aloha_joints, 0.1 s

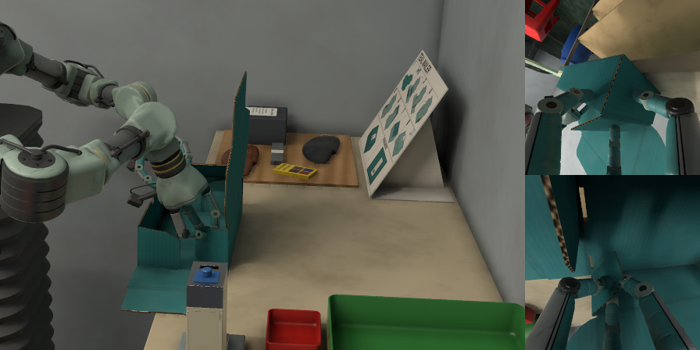R joints 73 35 -78 105 -147 91 161, 568 -108 59, 38 19 -90, 41 84 35, 0, tips 0 -7 141, 3 4 147, -6 3 147. L joints 34 57 -48 124 -123 45 125, 474 134 75, 46 -73 -51, 29 66 -69, 67, tips 0 41 146, 33 -19 146, -41 -19 146. Torso joints 316. Base. Camera 723 -1578 707, -3 94 -34, 100 5 3
[0.600, 1.000, -0.838, 2.156, -2.145, 0.778, 2.183, 0.47, 0.000, 0.041, 0.146, 0.033, -0.019, 0.146, -0.041, -0.019, 0.146, 1.271, 0.604, -1.361, 1.826, -2.571, 1.593, 2.809, 0.00, 0.000, -0.007, 0.141, 0.003, 0.004, 0.147, -0.006, 0.003, 0.147, 0.316, 0.000, 0.000, 0.000]

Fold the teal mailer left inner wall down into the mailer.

[0.649, 0.983, -0.866, 2.159, -2.161, 0.863, 2.186, 0.42, 0.000, 0.037, 0.146, 0.028, -0.016, 0.145, -0.033, -0.019, 0.146, 1.251, 0.598, -1.367, 1.805, -2.565, 1.578, 2.801, 0.26, 0.000, 0.010, 0.130, -0.030, -0.018, 0.113, 0.029, -0.018, 0.112, 0.316, 0.000, 0.000, 0.000]
